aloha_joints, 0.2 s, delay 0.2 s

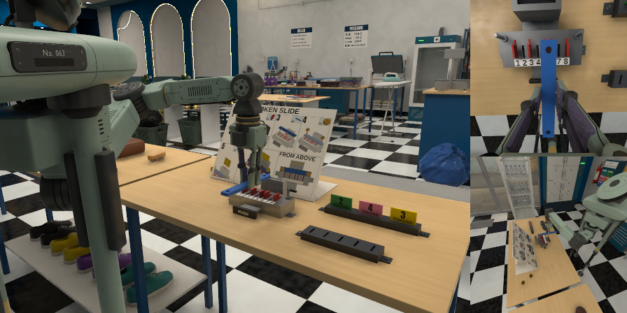R joints -13 112 75 112 64 95 -77, 502 -316 112, 0 0 -100, -45 -89 0, 23. Torso joints 573. Base. Camera -380 -508 415, 94 24 -26, 24 -97 -3
[-0.219, 1.950, 1.309, 1.963, 1.121, 1.654, -1.346, 0.19, 0.573, 0.000, 0.000, 0.000]

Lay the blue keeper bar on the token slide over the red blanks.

[-0.213, 1.953, 1.334, 1.905, 1.128, 1.655, -1.599, 0.00, 0.573, 0.000, 0.000, 0.000]
